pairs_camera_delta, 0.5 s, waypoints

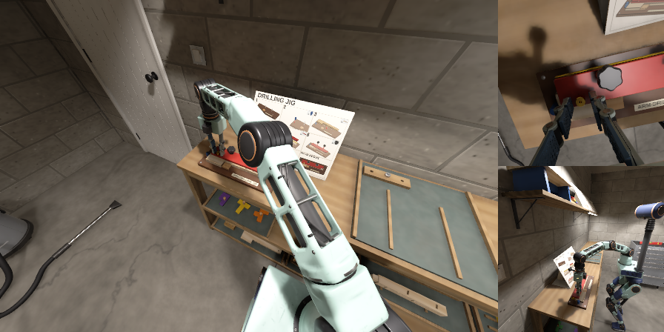R -145 -74 780, 0 66 75, 91 31 -28, 32. Base. Camera 610, 0 -66 -75

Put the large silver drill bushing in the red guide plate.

position x=+11 y=-16 z=-46 rotation rx=+0.1 ry=+0.0 rz=-0.1 grip=+1 | base forward=+0 left=+0 turn_left=+0.0
